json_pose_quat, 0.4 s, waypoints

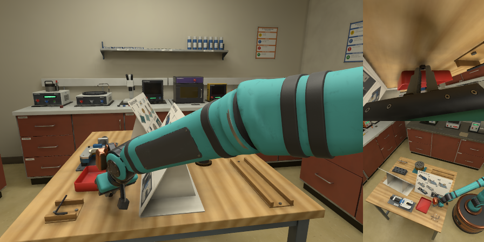R 620 388 872, 59 33 -73, -49 87 0, 12. Base. Camera -50 259 1262, 96 -15 -23, -16 -99 0
{"arm": {"position": [0.620, 0.388, 0.872], "rotation": [0.355, -0.238, 0.899, 0.092], "gripper": 0.012}, "base": [0.000, 0.000, 0.000]}

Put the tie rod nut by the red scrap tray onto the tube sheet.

{"arm": {"position": [0.643, 0.396, 0.940], "rotation": [0.349, -0.275, 0.890, 0.105], "gripper": 0.000}}
